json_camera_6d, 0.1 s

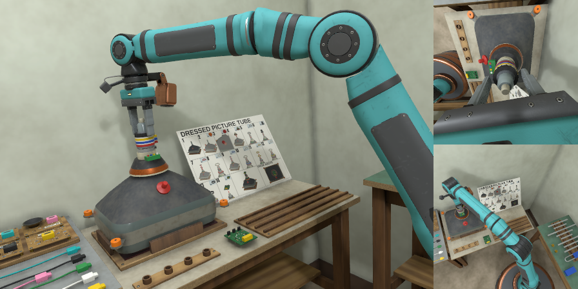R -211 -39 937, 11 97 19, -70 -6 71, 64. Camera 433, -10 -97 -20
{"arm": {"position": [-0.211, -0.039, 0.937], "rotation": [-0.703, 0.214, -0.679, -0.703, -0.063, 0.708], "gripper": 0.064}}

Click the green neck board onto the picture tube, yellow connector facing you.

{"arm": {"position": [-0.211, -0.056, 0.934], "rotation": [-0.715, 0.211, -0.666, -0.691, -0.073, 0.719], "gripper": 0.064}}
